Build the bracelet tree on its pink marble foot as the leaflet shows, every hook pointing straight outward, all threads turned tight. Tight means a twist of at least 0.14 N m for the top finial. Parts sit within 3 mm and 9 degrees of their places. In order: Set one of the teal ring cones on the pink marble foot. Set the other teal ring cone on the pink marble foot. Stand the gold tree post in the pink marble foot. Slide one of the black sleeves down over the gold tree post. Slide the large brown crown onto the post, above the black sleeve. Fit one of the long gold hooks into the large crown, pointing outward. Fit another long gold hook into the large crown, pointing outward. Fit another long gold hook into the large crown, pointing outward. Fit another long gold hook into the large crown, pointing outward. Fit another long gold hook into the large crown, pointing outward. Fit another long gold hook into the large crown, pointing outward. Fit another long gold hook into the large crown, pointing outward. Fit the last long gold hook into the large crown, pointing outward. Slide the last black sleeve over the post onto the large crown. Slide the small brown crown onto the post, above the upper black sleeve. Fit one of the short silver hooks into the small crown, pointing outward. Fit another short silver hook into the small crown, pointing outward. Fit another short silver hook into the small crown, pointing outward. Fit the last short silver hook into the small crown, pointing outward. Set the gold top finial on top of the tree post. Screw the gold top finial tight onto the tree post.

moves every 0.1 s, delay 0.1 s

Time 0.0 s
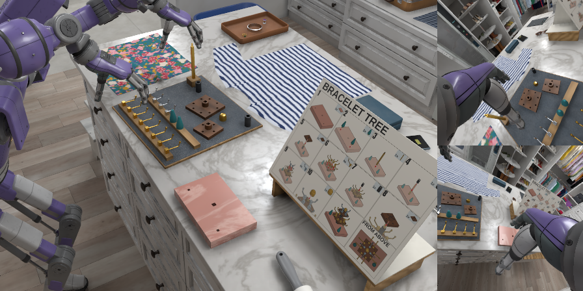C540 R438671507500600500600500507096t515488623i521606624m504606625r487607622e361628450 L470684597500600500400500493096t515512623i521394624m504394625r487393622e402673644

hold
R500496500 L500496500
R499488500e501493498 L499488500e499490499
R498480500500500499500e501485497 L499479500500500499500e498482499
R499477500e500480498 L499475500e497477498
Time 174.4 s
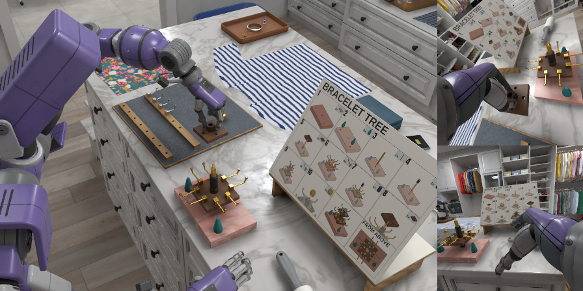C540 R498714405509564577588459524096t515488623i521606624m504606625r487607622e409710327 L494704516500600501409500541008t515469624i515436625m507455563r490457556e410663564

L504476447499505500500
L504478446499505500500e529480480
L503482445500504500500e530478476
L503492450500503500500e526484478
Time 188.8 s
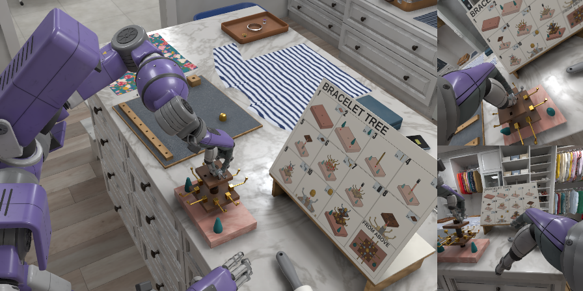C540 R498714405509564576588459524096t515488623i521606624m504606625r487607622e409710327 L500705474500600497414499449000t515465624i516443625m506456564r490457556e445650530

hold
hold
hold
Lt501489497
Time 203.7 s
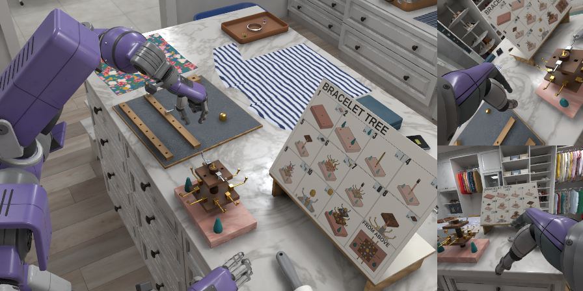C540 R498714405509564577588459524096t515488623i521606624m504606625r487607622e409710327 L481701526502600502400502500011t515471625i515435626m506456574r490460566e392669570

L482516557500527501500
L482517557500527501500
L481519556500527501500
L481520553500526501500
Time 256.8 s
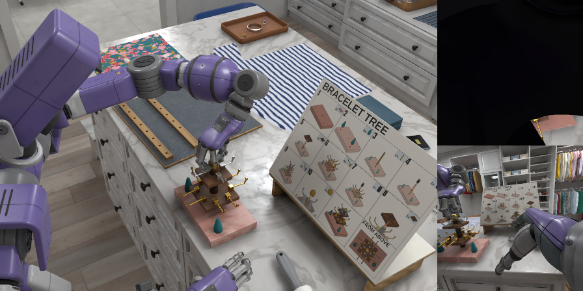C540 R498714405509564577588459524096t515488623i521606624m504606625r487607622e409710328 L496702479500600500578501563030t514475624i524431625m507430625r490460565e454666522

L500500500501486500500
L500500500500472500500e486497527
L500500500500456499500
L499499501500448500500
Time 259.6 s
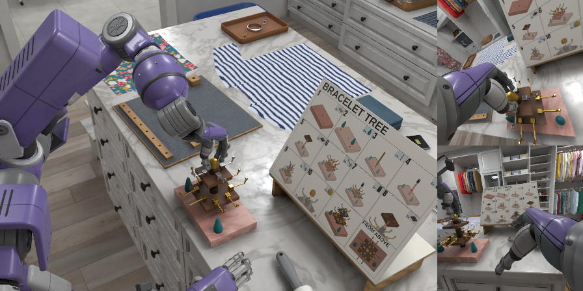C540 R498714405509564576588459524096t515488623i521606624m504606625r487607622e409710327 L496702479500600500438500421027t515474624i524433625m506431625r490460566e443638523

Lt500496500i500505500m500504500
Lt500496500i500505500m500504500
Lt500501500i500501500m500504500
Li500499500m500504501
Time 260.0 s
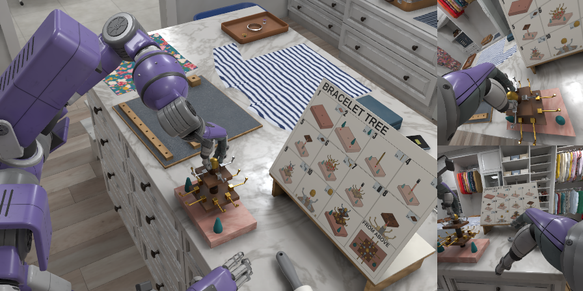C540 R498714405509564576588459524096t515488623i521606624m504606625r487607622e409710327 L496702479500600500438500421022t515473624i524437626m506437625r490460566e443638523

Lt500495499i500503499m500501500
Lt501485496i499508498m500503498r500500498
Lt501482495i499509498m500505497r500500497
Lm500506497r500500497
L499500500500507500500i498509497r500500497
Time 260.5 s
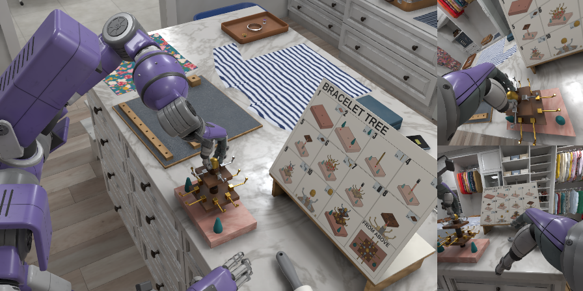C540 R498714405509564577588459524096t515488623i521606624m504606625r487607622e409711327 L496702479500600500438500421018t515470624i524438626m506437625r490460563e443638523

L499500500500516500500r500500497
L500500500499531500500r500500497
L500500500499546501500e480510539
L499500501500553500500t502482495i499510497m500507497r500499497
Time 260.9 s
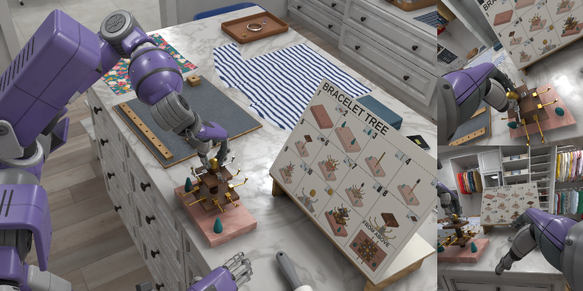C540 R498714405509564577588459524096t515488623i521606624m504606625r487607622e409711327 L496702479499600500410499456018t515470624i524438625m506437625r490460560e438641534

L499500501500554500500t502480494i498511497m500508497e476520541
L500500501499553500500t502478493i498512496m500509496r500499498
L500500501499550500500i498513496r500499498
L501500501499548500500r500499499e490522519
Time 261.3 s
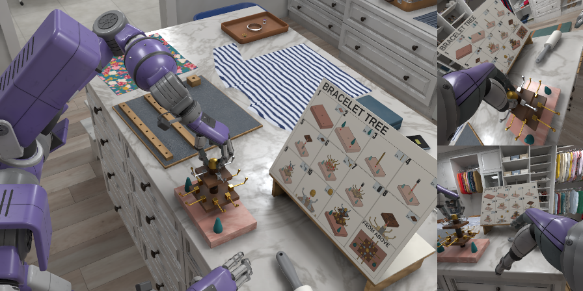C540 R498714405509564577588459524096t515488623i521606624m504606625r487607622e409711327 L496702479499600501405499532017t516469624i524438626m506437625r490458557e430650549

L501500500499546500500t501479493r500499499
L501500500499546500500
L501500501499546500500
L501500501499547500500
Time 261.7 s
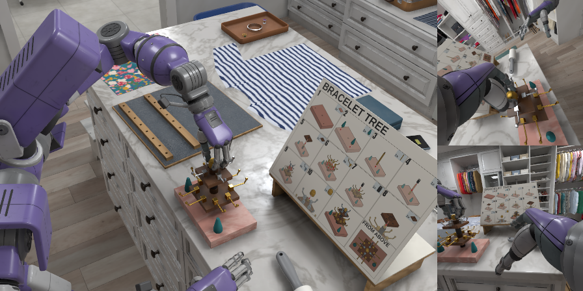C540 R498714405509564576588459524096t515488623i521606624m504606625r487607622e409710327 L496702479500600500447500585017t516469624i525438626m506437625r490457556e432660551

L501500500500551500500
L501500500500554500500
L500500500500554500500e535508463
L500500499500554500500
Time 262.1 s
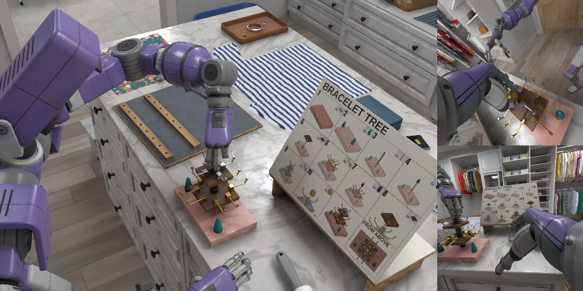C540 R498714405509564576588459524096t515488623i521606624m504606625r487607622e409710327 L496702479500600500522500597017t516469624i525438626m506437625r490457556e444667540

L500500499500544501500e526498460
L500500499501533501500
L500500500501518500500
hold
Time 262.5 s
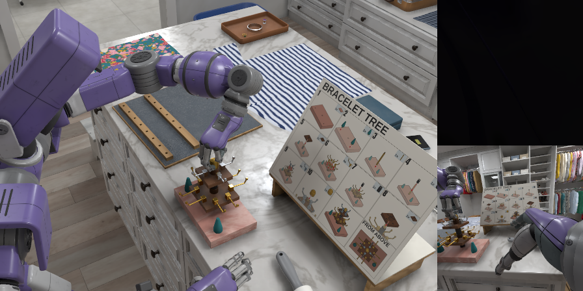C540 R498714405509564577588459524096t515488623i521606624m504606625r487607622e409710328 L496702479499600499566501575017t516469624i525438626m506437625r490457556e452666527

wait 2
Lt501483495i497510497m500508497
Lt500494498i499504499m500503499
Lt500501500i500499500m500499500
Lt500501500m500499500
Lt500501500i500499500m500498500
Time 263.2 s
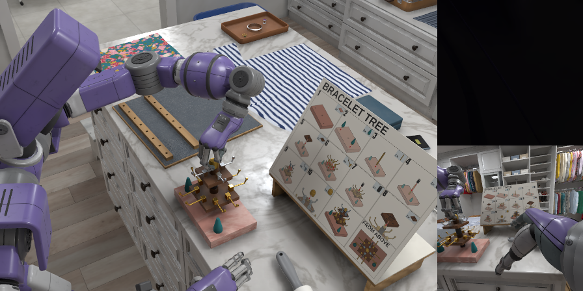C540 R498714405509564576588459524096t515488623i521606624m504606625r487607622e409710328 L496702479499600500566501575021t516472624i525436626m506435625r490457556e452666526

Lt500502500i500498500m500498500
Lt500504500i500494500m500495500r500500501
Lt500504500i499493499r500501505
Li499496499m500498500r500503506
Li499499500r500502507
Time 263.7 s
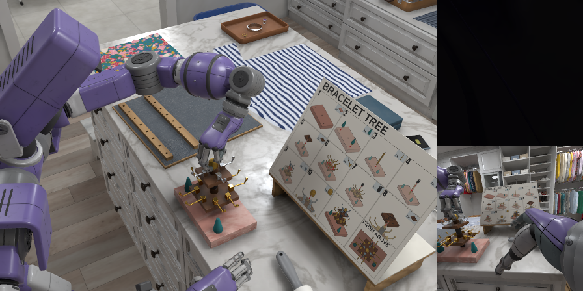C540 R498714405509564576588459524096t515488623i521606624m504606625r487607622e409710328 L496702479500600500566501575030t516476624i524430625m506431625r490459560e452666526

Lr500501505
L500500500500499500500i500501500
L500500500500498500500r500500502
L500500500500493500500
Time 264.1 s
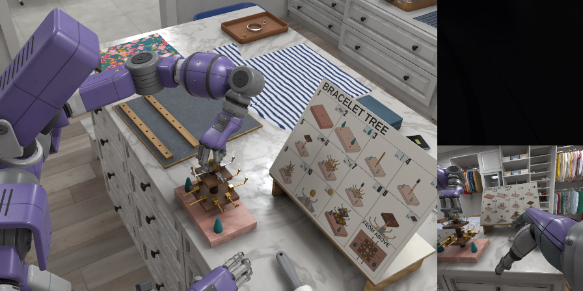C540 R498714405509564576588459524096t515488623i521606624m504606625r487607622e409710328 L496702479500600500565500576030t516476624i524431625m506431625r490460565e452666527

L500500499500485500500
L500500500501470500500
L499500501501455500500t499500500e474497539
L499499501500448500500
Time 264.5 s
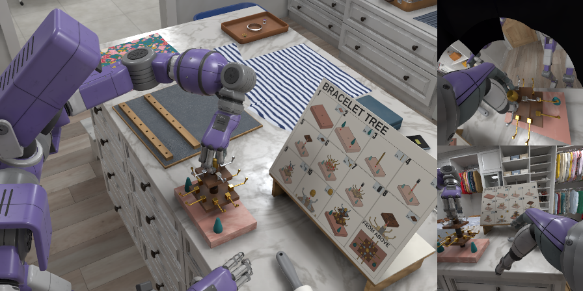C540 R498714405509564577588459524096t515488623i521606624m504606625r487607622e409710328 L496703479500600501528499596030t515476624i524431625m506431625r490460566e445666538

L499499500499445499500e465489538
L499499499499445499500
L499500499499447500500e471477520
L500500500499451500500
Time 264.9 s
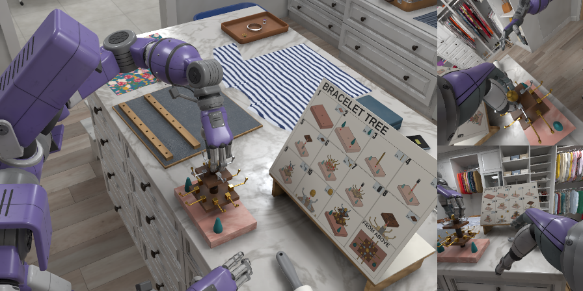C540 R498714405509564577588459524096t515488623i521606624m504606625r487607622e409711327 L496702479499600501450499587030t515476624i524431625m506431625r490460566e432659550

L500499500500452499500
L500499500500454500500e493473495
L500500499499454500500
L500500499500451500500
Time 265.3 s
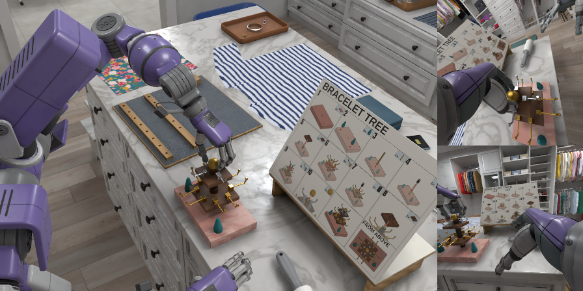C540 R498714405509564576588459524096t515488623i521606624m504606625r487607622e409710327 L496702479499600500406499533030t515476624i524431625m506431625r490460566e429648548

L501500499500449500500
L501500500500446500500
L501500500501445500500
L501499499501447500500e524485455
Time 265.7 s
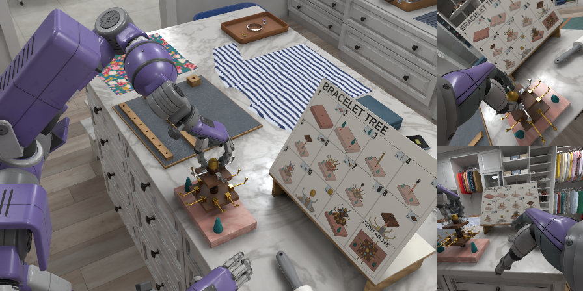C540 R498714405509564576588459524096t515488623i521606624m504606625r487607622e409710327 L496702479500600499409499458030t515476624i524431625m506431625r490460566e438641535

L500500499501457500500
L499500499501471500500
L499500500500485501500
hold
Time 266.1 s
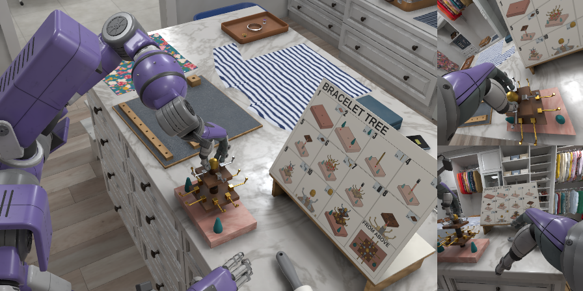C540 R498714405509564576588459524096t515488623i521606624m504606625r487607622e410710327 L496702479500600500438500421030t515476624i524431625m506431625r490460566e443638523

hold
hold
Lt500497500i500503500m500503500
Lt500496500i500504500m500505500
Lt500496500i500504500
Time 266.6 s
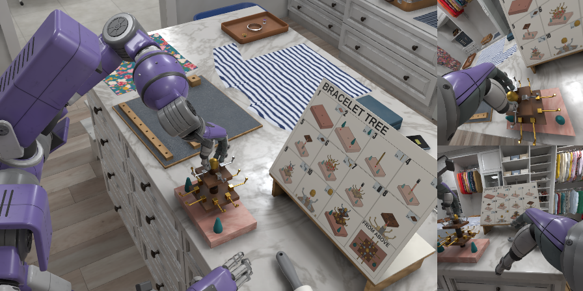C540 R498714405509564576588459524096t515488623i521606624m504606625r487607622e409711327 L496702479500600500439500421025t515474624i524433625m506434625r490460566e443638523

Lt500496500i500504500m500505500
Lt500496500i500504500m500505500
Lt500501500i500505500m501500500
Lt501495499i499502500m500502499
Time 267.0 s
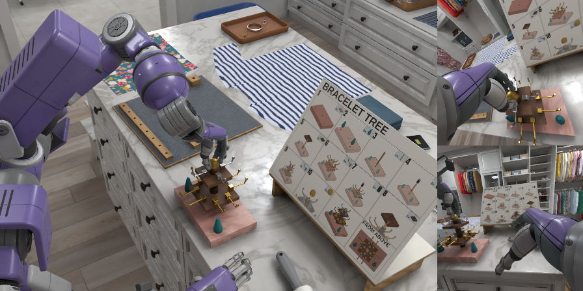C540 R498714405509564576588459524096t515488623i521606624m504606625r487607622e409711327 L496702479500600500438500421021t515473625i524437626m507437626r490460566e443638523

Lt501485496i499505498m499506497r500500498
Lt502479493i498507497m499509496r500500497
Lt501484495i499507497m500507497r500500497
L500500500500502500500i499508498m500508498r500500497
L500500500500508500500m500508497r500500497
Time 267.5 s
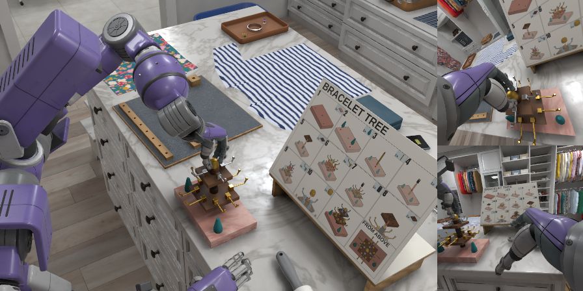C540 R498714405509564577588459524096t515488623i521606624m504606625r487607622e409711327 L496702479499600500438500421018t515470624i524437625m506437625r490460563e443638523

L500500500500518500500t501485496i498509498r500500497e492499514
L500500500500535500500
L500500500499548500500t501483495m500508497r500499497e479511541
L499500501499554500500t501481494i499509497m500509497
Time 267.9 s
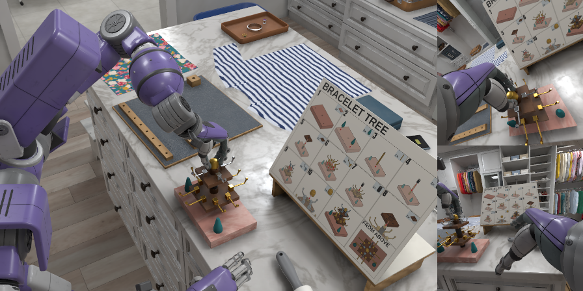C540 R498714405509564577588459524096t515488623i521606624m504606625r487607622e409710328 L496702479499600500413500451018t515470624i524437625m506438625r490460559e438640534

L499500501499553500500t502479493i499510496m499510496r500499498e476520540
L500501500499552500500t502478492i498511496r500499499
L500500500499550500500r500499499
L500500501499548500500m500510496r500499499
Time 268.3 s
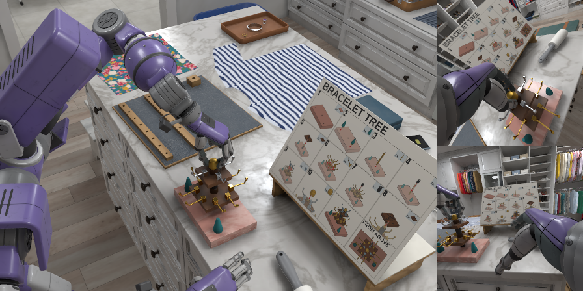C540 R498714405509564577588459524096t515488623i521606624m504606625r487607622e409710328 L496702479499600500403499526017t515470624i524437625m505438625r490458557e429650549

L501500501499546500500r500499499
L501500501499545500500
L501500501499546500500
L500500501500547500500
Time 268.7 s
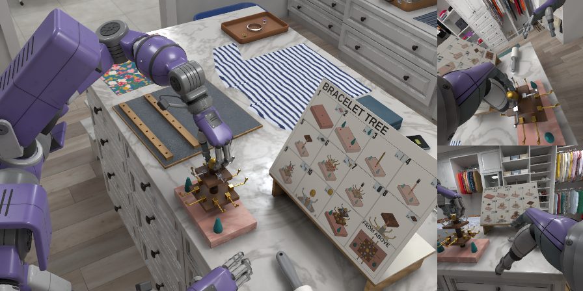C540 R498714405509564576588459524096t515488623i521606624m504606625r487607622e409710327 L496702479500600500443500582017t516470624i523437625m506438625r490457556e432660551

L500500500500551500500t500479493
L501500500500554500500e533512469
L501500500500554500500
L500500499500552500500e532501457
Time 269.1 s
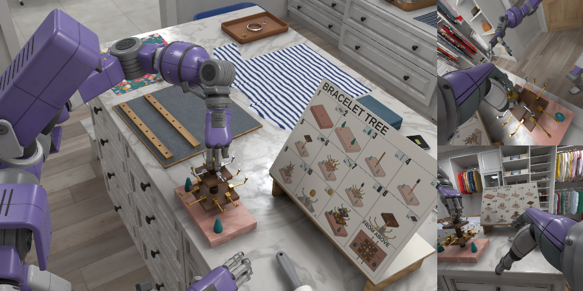C540 R498714405509564576588459524096t515488623i521606624m504606625r487607622e409710327 L496702479500600500516500599017t515470624i523437625m506438625r490457556e445667539

L500500499500542500500
L500500500501529500500
L500500500501515500500
hold
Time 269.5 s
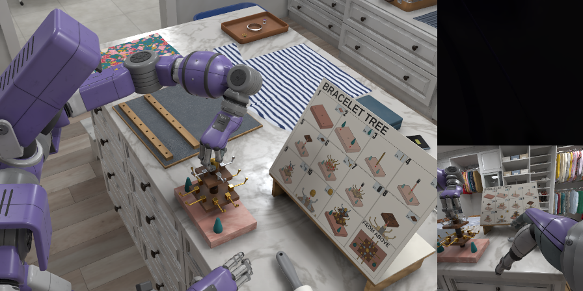C540 R498714405509564576588459524096t515488623i521606624m504606625r487607622e409710327 L496702479499600499565502576017t515470624i523437625m506438625r490457556e452667527

hold
Lt500480493i499511497m500510496
Lt500490497i499505498m500505498
Lt501500500i499500500m499500500
